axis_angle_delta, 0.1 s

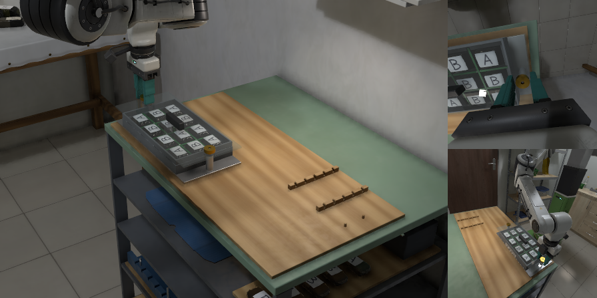R 644 504 76, 0 0 -100, -13 99 0, 33. Base. Camera 73 -993 871, 41 75 -52, 88 -47 1

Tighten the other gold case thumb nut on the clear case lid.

position: 0.0 0.0 0.0; rotation: 0.27 -0.09 -0.96 0.1; gripper: 1.0
